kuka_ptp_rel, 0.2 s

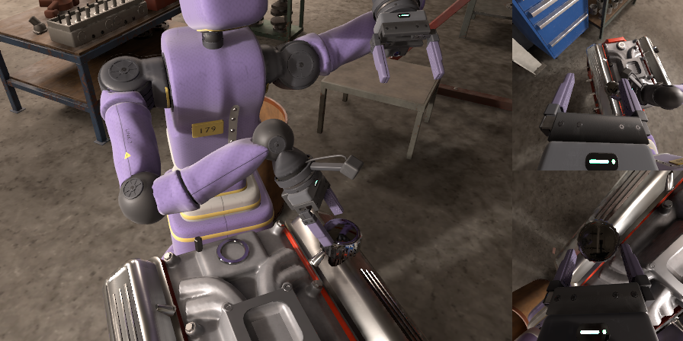R joints 85 6 -67 106 -128 85 35, 399 128 740, 35 47 -81, 81 -59 0, 68. L joints 44 103 25 126 -78 71 32, 366 242 985, 85 -16 -51, -21 -98 -3, 68. Torso joints 103. Camera 882 -137 1282, -75 21 -62, 28 96 -1

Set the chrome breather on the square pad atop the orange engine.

R: PTP_REL {A1 -1.21, A2 -1.15, A3 -1.50, A4 -3.52, A5 -1.65, A6 -2.72, A7 -1.49}
